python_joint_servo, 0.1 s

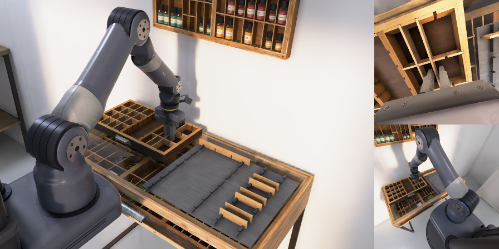R joints -8 60 74 0 46 9, 577 76 23, 0 0 -100, -1 -100 0, 17. Torso joints 506. Base. Camera -343 -670 780, 70 50 -51, 60 -80 3
arm.servo_j([-0.145, 1.051, 1.288, 0.001, 0.803, 0.150])
arm.gripper.move(0.017)
torso.move(0.506)
base.move(0.000, 0.000, 0.000)

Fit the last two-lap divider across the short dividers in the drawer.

arm.servo_j([-0.144, 1.037, 1.290, 0.001, 0.815, 0.149])
